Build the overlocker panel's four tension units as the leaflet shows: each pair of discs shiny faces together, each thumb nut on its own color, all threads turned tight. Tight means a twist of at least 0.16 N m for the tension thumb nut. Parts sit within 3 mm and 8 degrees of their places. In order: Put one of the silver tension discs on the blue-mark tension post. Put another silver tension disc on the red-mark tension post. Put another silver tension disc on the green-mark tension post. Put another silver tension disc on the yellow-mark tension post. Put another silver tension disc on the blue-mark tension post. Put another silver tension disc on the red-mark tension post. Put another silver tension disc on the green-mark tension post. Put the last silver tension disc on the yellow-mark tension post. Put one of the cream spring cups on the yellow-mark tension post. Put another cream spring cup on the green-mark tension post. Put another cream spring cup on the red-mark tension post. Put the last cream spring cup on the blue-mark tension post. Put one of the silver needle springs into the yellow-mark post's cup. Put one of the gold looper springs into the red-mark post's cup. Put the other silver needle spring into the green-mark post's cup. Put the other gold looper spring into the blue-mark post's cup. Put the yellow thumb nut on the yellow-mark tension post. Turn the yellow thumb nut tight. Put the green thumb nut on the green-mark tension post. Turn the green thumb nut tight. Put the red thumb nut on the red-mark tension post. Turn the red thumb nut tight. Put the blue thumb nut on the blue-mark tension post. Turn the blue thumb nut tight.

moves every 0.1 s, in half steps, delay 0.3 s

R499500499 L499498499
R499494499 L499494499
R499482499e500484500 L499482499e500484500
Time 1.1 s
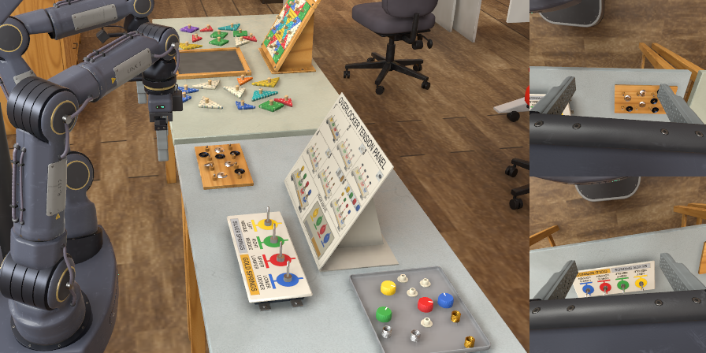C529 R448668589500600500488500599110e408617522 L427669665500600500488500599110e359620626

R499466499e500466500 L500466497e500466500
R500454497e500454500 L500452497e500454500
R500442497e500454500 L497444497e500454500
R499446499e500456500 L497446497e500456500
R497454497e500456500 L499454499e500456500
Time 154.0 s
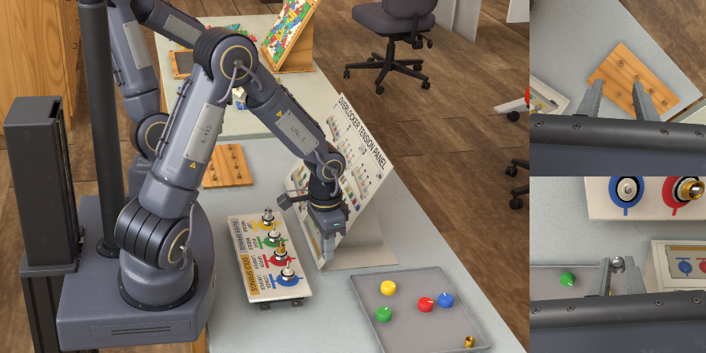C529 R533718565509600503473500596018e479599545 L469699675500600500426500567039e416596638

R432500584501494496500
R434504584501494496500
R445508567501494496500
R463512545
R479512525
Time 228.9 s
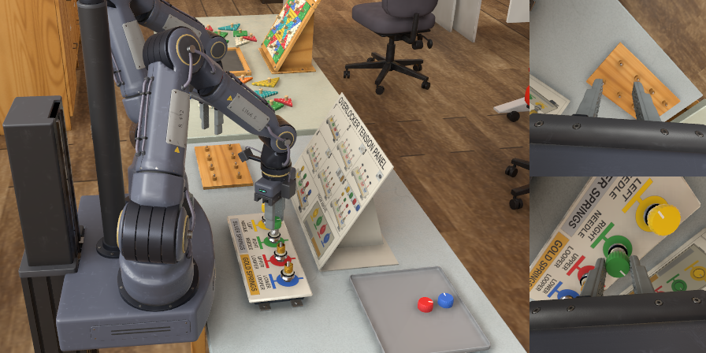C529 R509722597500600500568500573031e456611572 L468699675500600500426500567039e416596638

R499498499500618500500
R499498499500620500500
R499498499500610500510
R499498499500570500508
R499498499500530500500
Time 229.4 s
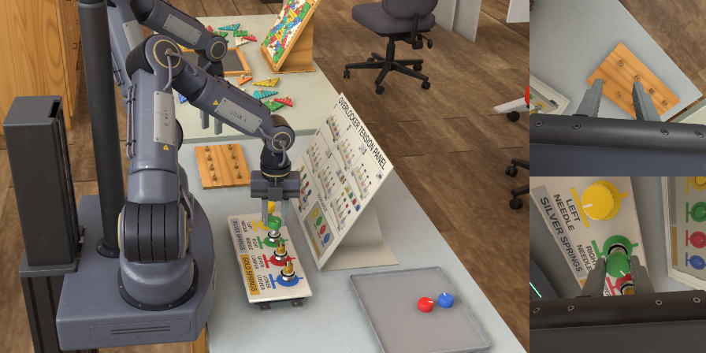C529 R509722597500600500598500479031e446619580 L468699675500600500426500567039e416596638

hold
hold
hold
hold
hold
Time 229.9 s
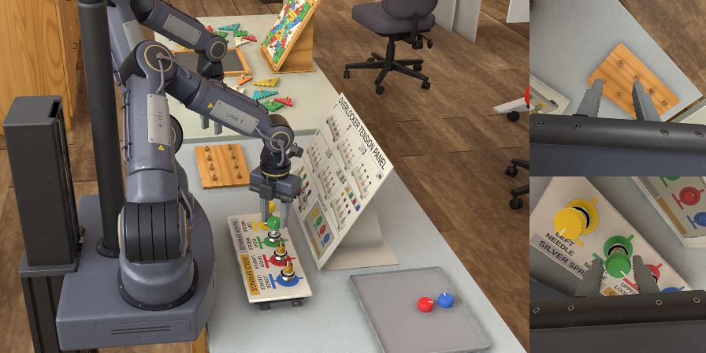C529 R509721597501600500586500449039e444622582 L468699675500600500426500567039e416596638

hold
R500500497500454500500e510490493
R500500497500408500500
R498500496500384500500
R500498497500382500500
R499498499500380500500e536470471
R499498499500384500500
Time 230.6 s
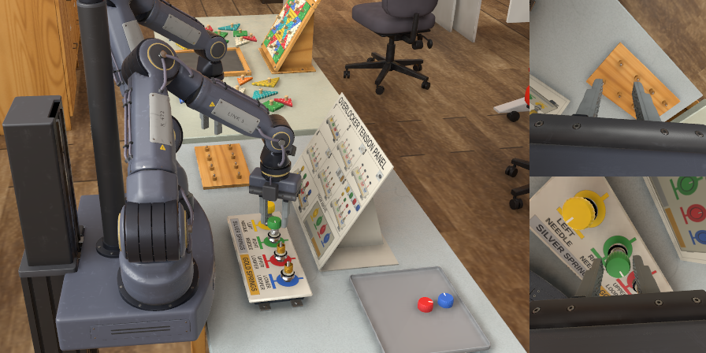C529 R509722597500600500599500487039e448617579 L468699675500600500426500567039e416596638

R499498499500384500500
R500498497500384500500
R500500497500384500500
R499500499500384500500e539482471
R499498499500384500500
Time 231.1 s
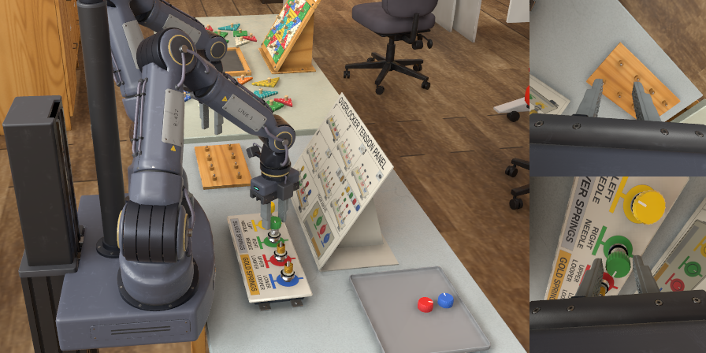C529 R509722597500600500552500585039e458609570 L468699675500600500426500567039e416596638

R499498499500382500500
R500498497500384500500
R499500499500386500500
R499498499500384500500e537494472
R499498499500382500500
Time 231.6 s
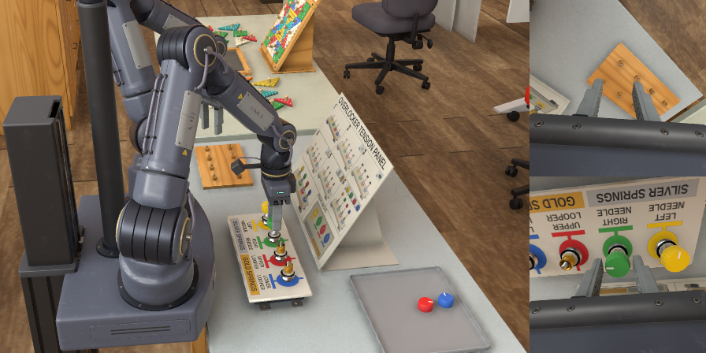C529 R509722597500600500462500593039e469605562 L468699675500600500426500567039e416596638

R498498496500384500500
R498500496500384500500
R497500497500382500500
R499498499500384500500
R499498499500386500500e536504476
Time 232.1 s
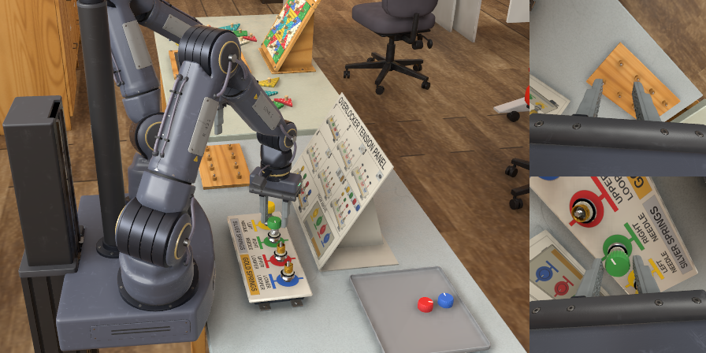C529 R509722596500600500401500515039e480604554 L468699675500600500426500567039e416596638

R500500497500384500500
R499500499500384500500
R499498499500384500500
R499498499500384500500
R500500497500384500500e533512476
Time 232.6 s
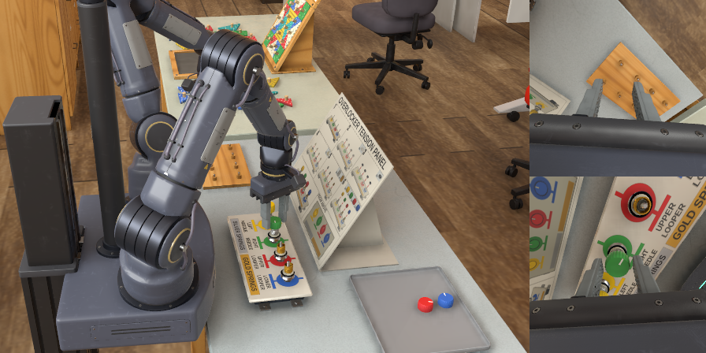C529 R509722597500600499445500417039e490605547 L469699675500600500426500567039e416596638

R500500497500382500500
R497498497501382501500
R497498497501384501500
R497500497500390500500
R499500499500432500500
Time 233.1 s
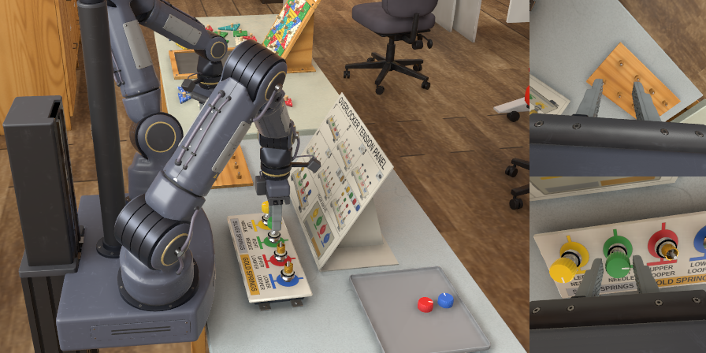C529 R509722597500600499534499406039e500609541 L469699675500600500426500567039e416596638

R499498499500472500500
hold
R497500497501500499482
hold
hold
